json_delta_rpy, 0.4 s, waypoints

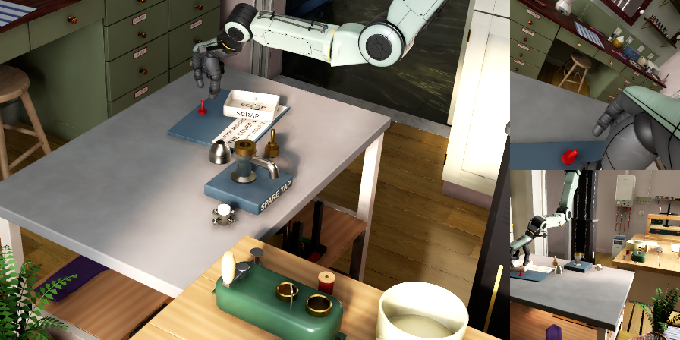R 729 104 75, 6 -2 -100, 94 -33 6, 28, tips 20 24 149, 20 88 150, 8 52 90, -13 48 79. Base. Camera -598 1517 1029, 54 -66 -52, -76 -65 5

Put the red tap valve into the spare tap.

{"arm": {"position": {"x": -0.6, "y": 9.9, "z": -11.0}, "rotation": {"roll": 0.0, "pitch": 0.0, "yaw": -0.5}, "grip": 0.19, "thumb": {"thumb_x": 0.0, "thumb_y": 5.0, "thumb_z": 0.0}, "index": {"index_x": 0.0, "index_y": -4.0, "index_z": 0.0}, "middle": {"middle_x": -0.3, "middle_y": 0.4, "middle_z": -0.4}, "ring": {"ring_x": 0.0, "ring_y": -0.2, "ring_z": 0.2}}, "base": {"forward": -0.1, "left": 0.0, "turn_left": 0.0}}
